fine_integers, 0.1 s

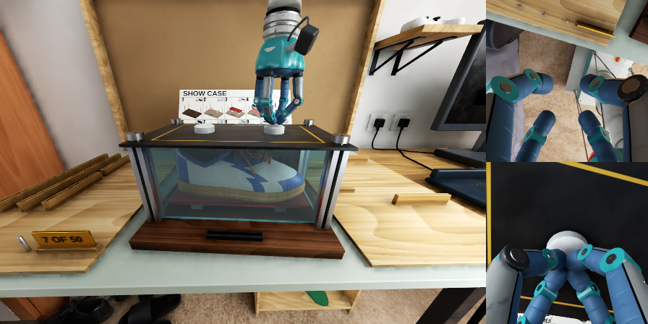R 490 -96 207, -1 0 -100, 63 77 -1, 5, tips 0 -10 120, 8 0 120, 0 8 120, -8 0 120. L 365 332 312, 1 0 -100, 84 -54 1, 34, tips 0 24 123, 24 0 123, 0 -24 123, -23 0 123. Base. Head -5 23. Camera 170 -8 254, 92 -8 -39, -8 -100 0
48992,-9612,20656,-10553,-29486,37,457,0,-976,12035,773,0,11983,0,820,11991,-772,0,11978,36468,33250,31183,27479,15121,77,3398,0,2371,12320,2379,0,12330,0,-2367,12345,-2349,0,12324,0,0,0,-816,3998

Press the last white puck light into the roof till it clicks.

48952,-9607,21395,-10560,-29497,-3,1469,0,-1470,12327,1454,0,12285,0,1421,12292,-1454,0,12280,36412,33247,31230,27473,15117,94,3427,0,2379,12319,2337,0,12323,0,-2399,12356,-2388,0,12357,-2,0,-1,-823,3999
